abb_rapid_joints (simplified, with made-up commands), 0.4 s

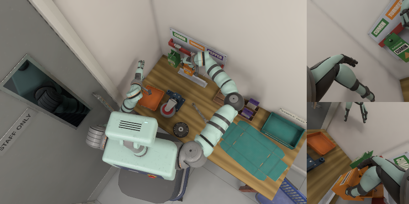R joints 88 50 -82 77 -82 56 132, 572 -104 1087, 6 -3 -100, 36 93 0, 55, tips 12 4 104, 18 71 106, 3 72 106. L joints 22 9 -21 131 2 -96 59, 490 149 1123, 64 9 -76, -76 -11 -65, 81, tips 13 10 103, 18 -89 104, 3 -90 105. Torso joints 337. Base. Camera -110 -254 2406, 30 21 -93, 23 -96 -15
T_ROB_R: MoveAbsJ [87.9,50.4,-82.1,77.3,-81.7,56.4,132.2], v10, fine, tool0;
T_ROB_R: g_MoveTo 54.8;
T_ROB_R: Set_thumb [11.7,4.1,104.2];
T_ROB_R: Set_index [17.8,71.3,105.7];
T_ROB_R: Set_middle [3.2,71.7,105.7];
T_ROB_L: MoveAbsJ [22.4,8.9,-21.3,131.2,2.2,-96.0,59.0], v10, fine, tool0;
T_ROB_L: g_MoveTo 80.6;
T_ROB_L: Set_thumb [12.7,10.3,103.3];
T_ROB_L: Set_index [17.8,-89.1,104.2];
T_ROB_L: Set_middle [3.4,-89.6,105.2];
Set_torso [336.9];
Set_base [0.0,0.0,0.0];

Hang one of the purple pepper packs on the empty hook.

T_ROB_R: MoveAbsJ [88.3,52.0,-82.5,81.9,-83.2,54.8,136.3], v50, fine, tool0;
T_ROB_R: g_MoveTo 66.6;
T_ROB_R: Set_thumb [12.7,-0.7,104.2];
T_ROB_R: Set_index [17.8,77.8,105.6];
T_ROB_R: Set_middle [3.2,78.4,105.6];
T_ROB_L: MoveAbsJ [22.3,8.9,-21.4,131.3,2.1,-96.0,59.0], v10, fine, tool0;
T_ROB_L: Set_index [17.8,-89.0,104.3];
T_ROB_L: Set_middle [3.4,-89.5,105.3];
Set_base [-0.2,-0.1,0.0];
